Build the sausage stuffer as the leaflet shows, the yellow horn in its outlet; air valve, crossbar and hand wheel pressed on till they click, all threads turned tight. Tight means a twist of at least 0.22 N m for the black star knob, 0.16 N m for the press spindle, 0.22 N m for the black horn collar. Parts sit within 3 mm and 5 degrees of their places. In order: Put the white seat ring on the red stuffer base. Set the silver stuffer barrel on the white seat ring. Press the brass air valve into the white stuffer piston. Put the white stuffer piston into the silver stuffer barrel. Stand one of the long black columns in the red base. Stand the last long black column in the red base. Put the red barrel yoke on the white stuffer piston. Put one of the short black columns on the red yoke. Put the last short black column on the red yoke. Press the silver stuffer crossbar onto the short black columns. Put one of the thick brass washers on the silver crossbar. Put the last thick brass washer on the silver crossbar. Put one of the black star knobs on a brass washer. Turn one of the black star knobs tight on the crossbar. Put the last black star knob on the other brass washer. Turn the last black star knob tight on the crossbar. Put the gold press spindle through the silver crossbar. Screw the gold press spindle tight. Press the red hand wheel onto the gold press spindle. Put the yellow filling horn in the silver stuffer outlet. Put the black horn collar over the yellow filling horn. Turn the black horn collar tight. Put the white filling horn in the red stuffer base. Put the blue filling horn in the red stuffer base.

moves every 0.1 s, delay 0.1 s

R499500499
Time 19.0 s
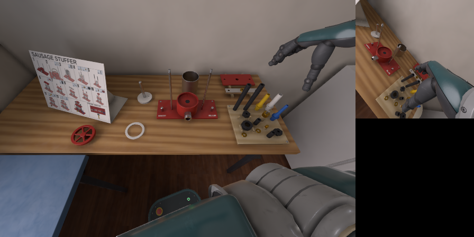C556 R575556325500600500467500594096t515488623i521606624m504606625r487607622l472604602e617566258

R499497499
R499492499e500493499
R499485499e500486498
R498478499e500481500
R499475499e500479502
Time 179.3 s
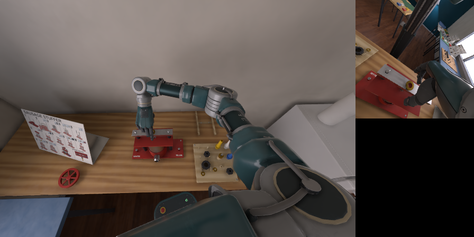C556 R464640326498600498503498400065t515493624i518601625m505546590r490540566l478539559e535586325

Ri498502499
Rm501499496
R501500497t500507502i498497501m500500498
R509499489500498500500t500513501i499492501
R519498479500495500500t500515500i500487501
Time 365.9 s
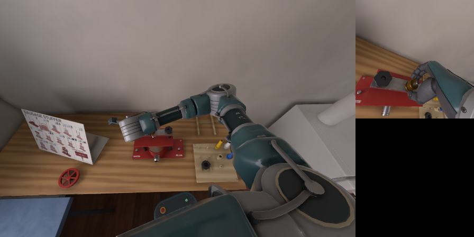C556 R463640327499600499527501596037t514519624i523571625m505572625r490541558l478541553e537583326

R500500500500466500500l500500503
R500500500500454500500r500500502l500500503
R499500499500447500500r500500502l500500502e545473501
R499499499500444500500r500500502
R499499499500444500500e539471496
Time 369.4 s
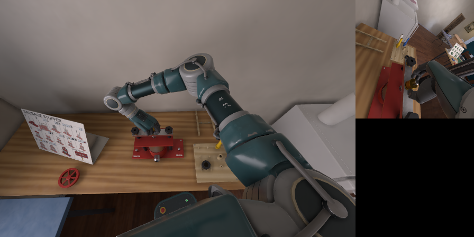C556 R464639326500600497595499468030t515524624i524570625m506569625r490540566l479539560e513560329

R500499499t500503500i500497500m500496500
R499499498500508500500t500501500i500497500m500495500e499498500
R499500498500521500500t500499500i500497500m500501500
R499500499500535500500i500496500m500501500
R499501498500547500500t501506499i500499500m500496499e519511503
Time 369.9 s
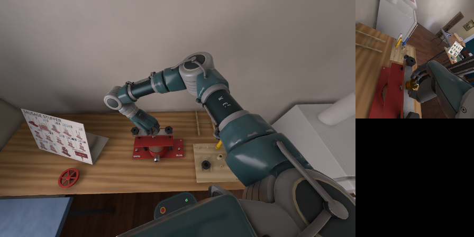C556 R464639326500600498586499449027t515525624i524566625m507567626r490540566l479539560e515562329

R500502498500553500500t501513498i499496499m499493498r500500497l501500498
R499501498500555500500t502517496i499494498m499491497e536509504
R500501498500555500500t502516496i499493498l501500497
R499501498500555500500t502517496i499492498m500491497r500500497l501500497e545504502
R499502498500556501500
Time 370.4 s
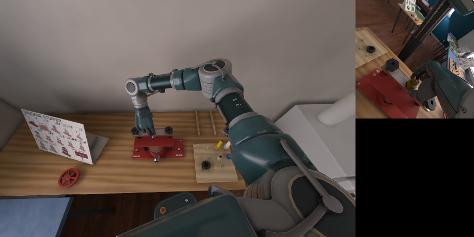C556 R463640326500600498514498401023t515527624i524565625m506565625r490540563l479539557e530566330

R499502498500556501500t502517495r500500497l500500497e550500497
R499502498500555500500r500500497
R499503499500554500500e541489494
R499502499501547501500r500501497l500501498e529480496
R499502499501534501500
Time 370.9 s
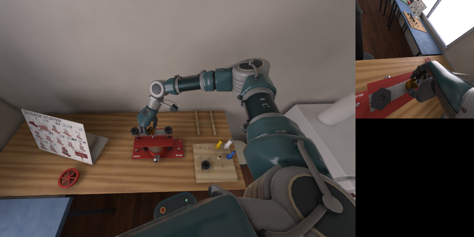C556 R462639326499600497422498438022t515527624i524565625m506564625r491540559l479539554e554563329

R498502500501524500500e505481500
R498502500501521500500r499501499l500501499
R498502501501521500500
R498501501501520500500e487467502
R499501501502517500500r500501499l500501499
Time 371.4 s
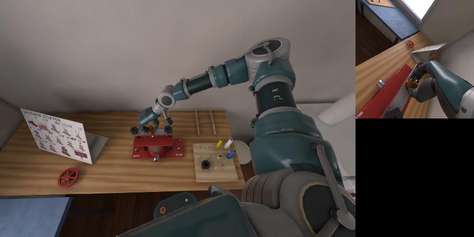C556 R462638326498600498401498485022t516527624i524565625m506563625r490542557l478541552e557549329

R499501500501515500500
R499501499501515500500
R499502500501516500500
R499502500501516500500
R499502500501515500500
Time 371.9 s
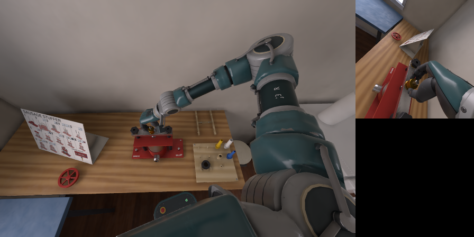C556 R462639326498600497402498519022t515526624i524564625m506563625r490542556l478542551e560553328

R499502500501516499500
R499503500501529499500e502529496
R499502500502544499500
R499502500502553500500e480536500
R499501500502555500500
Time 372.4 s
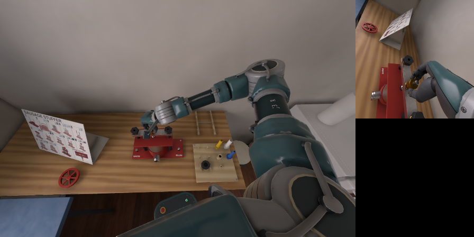C556 R462640326498600498421500561022t515526624i524564625m506563625r490542556l478542551e561565327

R499501500502556499500e457530502
R499501500501556499500
R499501499501549499500e457524497
R499500499501539498500t502516496i499496499m500495498r500501500
R499500499501523498500t501506499i500498499m500497499
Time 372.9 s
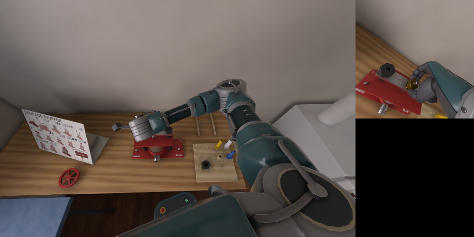C556 R463640327498600498508502600022t513526624i524563625m506563625r490542556l478542551e541581327

R499500499501509499500t501500500i500501500m500499500r500499500
Rt501498500i500501500m500501500r500499500
Rt502498500i500502500
Rt501498500i500503500m500502500
R499500498t501496500i500505500m500505500
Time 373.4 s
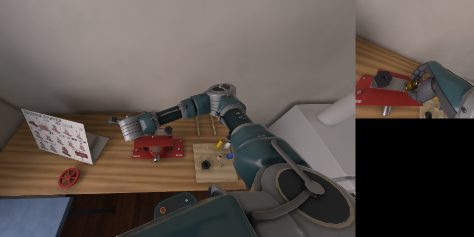C556 R463640327499600499529501596027t513523624i524565625m506565625r490542556l478542551e536584326

Rt502494500i500507500m500508500r500498503l500499501
R500499498501495500500t502496500i500506500m500507500r500499506l500498505
R499499499500482500500t501499500r500499505l500499504
R499500500500468500500m500502500l501499506
R500500500500455500500r500500502e538475505
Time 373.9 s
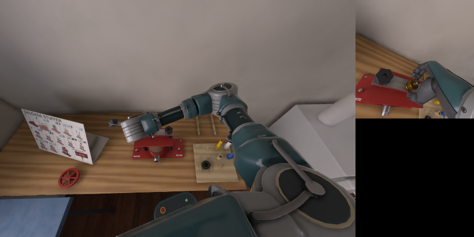C556 R463640327499600499517501598040t515518624i524573625m506573625r490541561l478540554e538582326

R500500499500447500500t500501500r500500502l501499504
R499500499500445500500r500500502l500500502e545471499
R499500499500445500500r500500502
R499500499499445500500i500501500r500500502l500500501e529466498
R499499499499451501500r500500502
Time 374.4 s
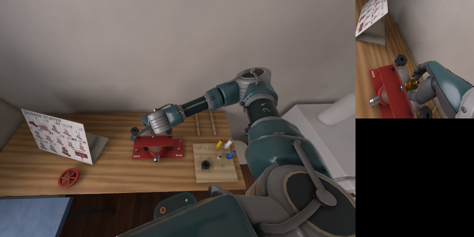C556 R463641326499600499431500572039t515520624i524573625m506574625r490540564l479539559e558568327

R498498500500467502500e504470502
R499498500500480501500
R499499498500485500500
R499499498500487500500
R499499499500487500500
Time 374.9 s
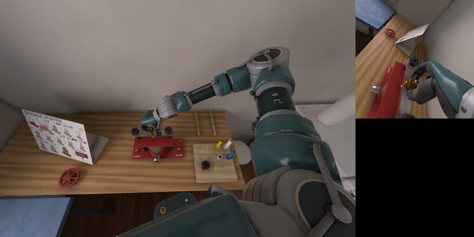C556 R463641326498600499402499521039t515520624i524574625m506574625r490540566l479539560e560555328

R499499499499487500500
R500499498499487500500
R500499499500487500500e480475502
R499500499501485500500
R499501497501484500500
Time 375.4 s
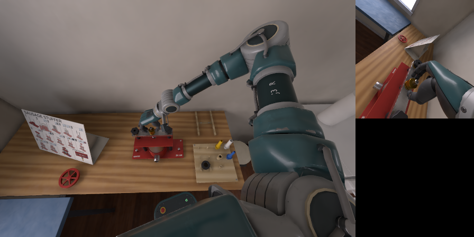C556 R463641326498600498400498497039t515520624i524574625m506574625r490540566l479539560e552541329

R500501496499483500500e520539498
R501500497499482500500
R500500497500482500500e510533497
R498499497500483500500e506530497
R499500497500476499500e497531498
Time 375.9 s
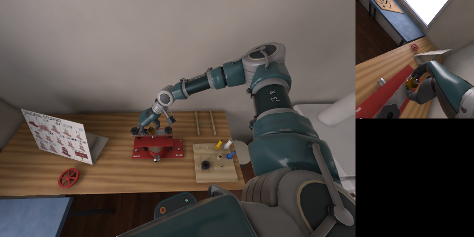C556 R462640326498600498406497466039t515520624i524574625m506574625r490540566l479539560e557555328

R500500498500461499500
R500500498500449500500
R499499498499444501500e454511506
R499499497500444500500
R499498498501444499500e446498503
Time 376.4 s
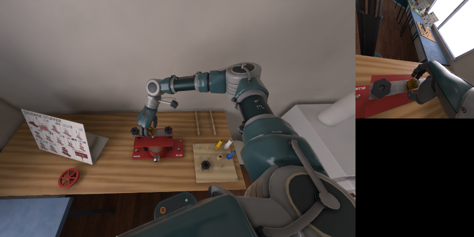C556 R463640326498600497465497406039t515520624i524574625m506574625r490540566l479539560e540568330

R500499498501444499500
R500499499501444499500e452490497
R500499500501444499500e454486496
R500498501502444499500
R500499500502449499500t500505500i500496500m500495500
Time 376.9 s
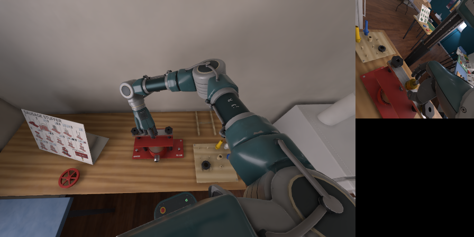C556 R463641325498600497555498416039t515520624i524574625m506574625r490540566l479539560e521564330

R500499500501457499500e480489496
R500499500501470499500m500495500
R500499500501486499500t500504500i500496500m500495500
Rt500503500m500495500
R500500500501500500500t500503500i500497500m500495500
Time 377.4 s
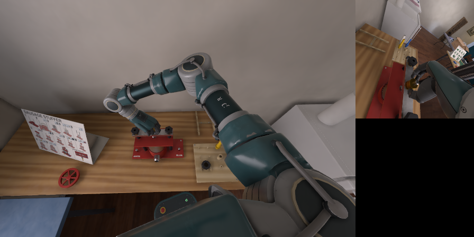C556 R464640326500600497595499468028t515525624i524569625m506567625r490540566l479539560e512560328

R500500499501506500500t500499500i500497500m500499500
R500500498500519500500i500497500
R499500498500534500500i500497500e509508502
R499501498500546500500i500496500
R500501498500553500500t501504500i499500500m500498499e529511504
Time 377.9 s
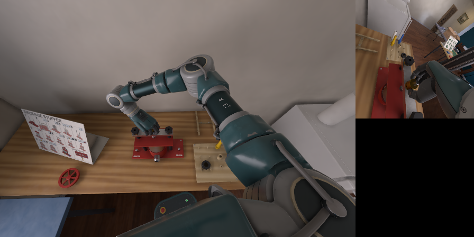C556 R464640326500600498577499436027t514524624i524565625m506566626r490540566l479539560e517563329

R499501498500555501500t501510498i499497499m500494498r500500498l500500498
R499501498500555501500t502516496i498494498m500492497r500500497l501500497e540506504
R499501498500555500500t502517496i499492498m500491497
R499501498500555500500i499491498r500500497l501501497e548502500
R499501498500556501500t502516496r500500497
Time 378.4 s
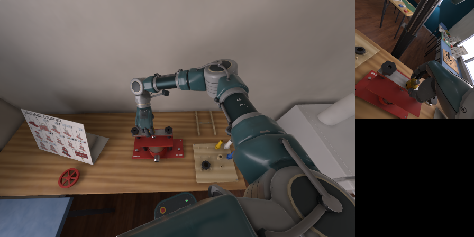C556 R463641326499600498485498401023t514527624i524565625m507564625r490540563l479539557e539566330

R499502499500555501500l500500498e549495495
R499502499501554500500r500500497l500500498
R499502500501548500500e532483495
R499502500501535501500r500501497l500501498e516480498
R499501500501525501500
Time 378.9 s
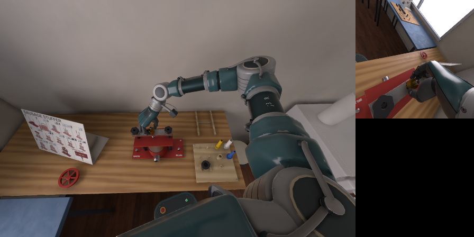C556 R462640326498600498410498456022t514527624i524564625m507564625r491540559l479540554e557558329

R499501500501521500500e500478501
R499501500501520500500r499501499l500501498
R499501501501520500500e495478501
R499501500501519500500e499490500
R499501499501519500500t501517495r500501499
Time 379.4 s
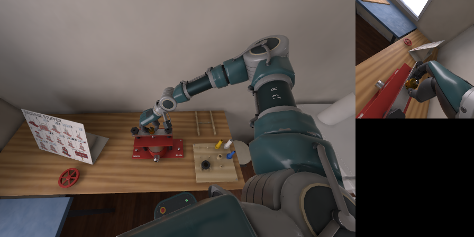C556 R462640326498600498400498491022t515526624i524564625m507563625r490542557l478541551e556548329

R499502499501519500500
R499502500501519499500
R499502500501519499500
R499502499502523499500
R499502499502536499500
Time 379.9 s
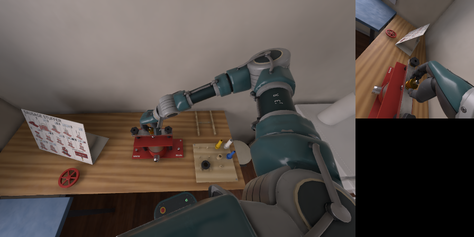C556 R462640326498600497404499527022t514526624i524563625m507563625r490543556l478541551e561558328

R499502500501548500500e490539496
R499501500501554500500
R499501499502556499500e463532502
R499501499502556499500
R499501499502554499500e453527498
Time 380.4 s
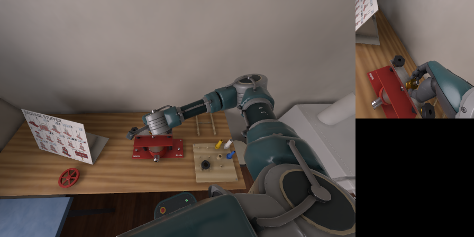C556 R463641327498600498457501590022t514526624i524563625m507563625r490543556l478541551e553576327

R499500498501546499500t504518495i499495498m499494498
R499500498501534498500t503513497i499496499m499496499
R499500498501518498500t501504500i500499500m500499500
Rt500499500i500501500m501500500
Rt500498500m501501500
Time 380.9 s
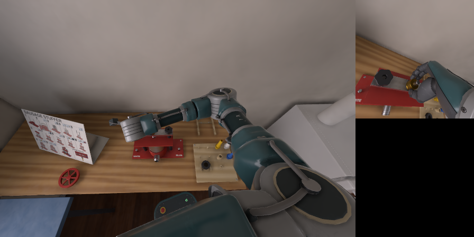C556 R463641327499600499529501596024t512525624i524564625m506564625r490543556l478541551e537587324

Rt501498500i500502500m500502500
Rt501498500i500502500m500502500
Rt501494500i500508500m500508499r500499502l500499501
Rt501495500i500508500m500508500r500499504l500499503
R500499499500492500500t501498500l500499503
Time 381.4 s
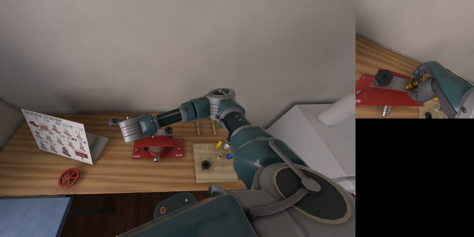C556 R463641327499600499528501596030t513522624i524567625m507567625r490542556l478541551e536587324

R500500499500479500500t501500500r500499506l501499506e518486506
R500500500500464500500t501501500i499501500l500500504
R499500500500452500500r500499505l500500503
R499500499500445501500r500500502l500500502e547471501
R499500498499443501500r500500502
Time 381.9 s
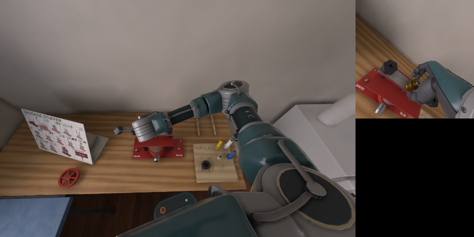C556 R463641327500600499479501598039t514519624i524573625m506574625r490541564l478540557e548580326

R499499498499444500500e537468498
R499500499500447500500
R499499499500453501500l501499501e509462503
R499498500499466502500
R498498500499477501500
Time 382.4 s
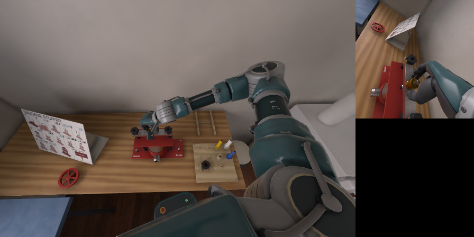C556 R463642326499600499407500536039t514520624i523574625m506574625r490540566l478539559e562562327

R499499499500482500500
R499499499500482500500
R500499499500482500500
R499499500500483500500e491491502
R499500498500480500500e508522499
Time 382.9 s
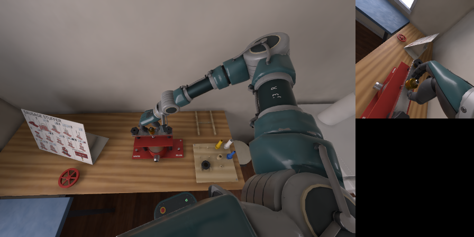C556 R463641326498600498400498498039t514520624i523574625m506574625r490540566l479539560e555547329

R500501496499476500500e516541496
R501500496499474500500e511545495
R500500496500473500500e503541495
R499500497500467500500e491537497
R499500497500456500500
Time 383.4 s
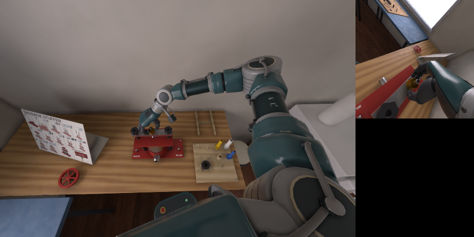C556 R463641326498600498410498456039t514520624i523574625m506574625r490540566l479539560e558563327

R499500497500447500500
R499499498500443500500e449505507
R499499498500442500500
R500498499501442499500e446495502
R500498499501443499500e448488500
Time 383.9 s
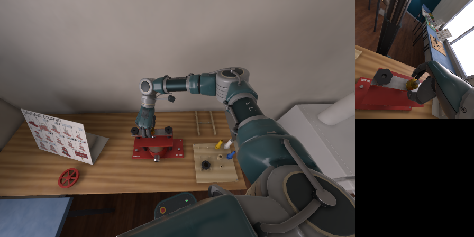C556 R463641325498600497484497401039t514520624i523574625m506574625r490540566l479539560e538571329

R500498500501443499500
R501499500502447499500t501505500i500496500m500495500e460489497
R500499500502456499500
R500499500501469499500i500496500m500495500
R500500499501485499500t500504500i500496500m500495500
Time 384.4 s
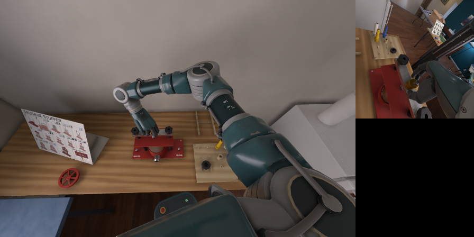C556 R464641326499600497573499432033t515523624i523571625m506570625r490540566l479539560e518566329

R500500500i500496500m500495500
Rt500504500i500496500m500495500
R500499499500506500500t500498500i500496500m500497500
R500500498500517500500i500496500m500500499
R499501498500530500500t501512497i500496499m500494497r500500499l500500499e512504502
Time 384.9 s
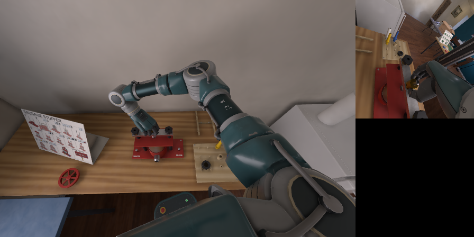C556 R464641326500600498580499439026t515525625i524566625m506565626r490540566l479539560e516566329

R499501499501541500500t502525493i499491497m499488495r500500497l500500498
R499500499501547500500t503528491i498489496m499487495l501500497
R500500498500549500500i498488496m499487495r500500497e536506503
R499501498500550501500t504528490i498486495m500485494r500500497l501501497
R499501498500550501500t505531488i498485495m500484493e543504500
